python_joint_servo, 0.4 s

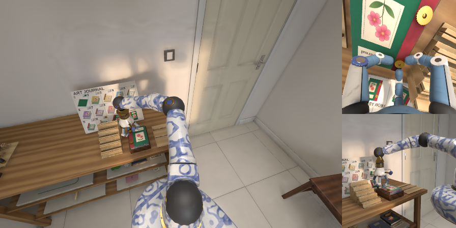R joints -139 -74 -112 79 -70 73 -28, 613 -60 880, 0 -1 -100, 51 86 -1, 28, tips 0 -22 133, 19 11 132, -19 11 132. Torso joints 574. Base. Camera 3 98 1602, 55 -46 -70, -65 -76 0
arm.servo_j([-2.418, -1.288, -1.950, 1.381, -1.218, 1.273, -0.486])
arm.gripper.move(0.028)
arm.move_thumb(0.000, -0.022, 0.133)
arm.move_index(0.019, 0.011, 0.132)
arm.move_middle(-0.019, 0.011, 0.132)
torso.move(0.574)
base.move(0.000, 0.000, 0.000)

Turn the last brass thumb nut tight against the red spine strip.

arm.servo_j([-2.418, -1.285, -1.954, 1.384, -1.215, 1.267, -1.434])
